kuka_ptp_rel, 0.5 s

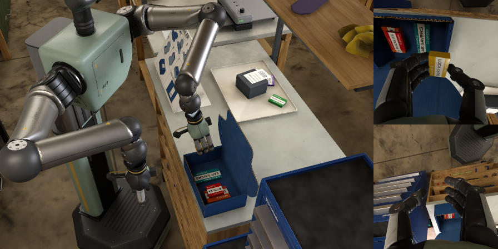R joints 122 61 -122 132 -77 8 32, 398 -295 180, 0 1 -100, -58 82 1, 37, tips 0 -28 145, 23 26 146, 0 26 147, -23 27 147. L joints 107 9 -114 109 -70 -3 139, 488 28 132, 22 7 -97, -65 76 -9, 34, tips 0 32 145, 23 -20 146, 0 -20 147, -23 -20 147. Torso joints 808. Base. Camera 831 -857 1225, -30 63 -72, 91 42 -1

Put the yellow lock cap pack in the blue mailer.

R: PTP_REL {A1 -0.06, A2 -0.19, A3 0.03, A4 0.10, A5 0.06, A6 -0.06, A7 0.27}
R: GRIP(36.7)
L: PTP_REL {A1 -4.66, A2 -15.86, A3 -1.69, A4 -31.48, A5 1.86, A6 7.71, A7 -13.12}
L: GRIP(19.1)
L: SET_thumb({thumb_x 0.0, thumb_y -5.4, thumb_z -2.4})
L: SET_index({index_x 0.0, index_y 2.4, index_z -0.4})
L: SET_middle({middle_x 0.0, middle_y 2.5, middle_z -1.0})
L: SET_ring({ring_x 0.0, ring_y 3.3, ring_z -1.3})
